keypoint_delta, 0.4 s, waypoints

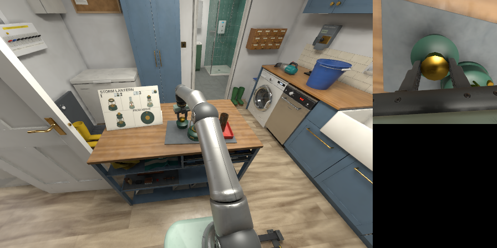R -30 582 710, 0 100 0, 95 0 33, 45. Camera 676, 0 67 75, 100 0 0

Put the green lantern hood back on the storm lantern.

R502413499527500479470500520
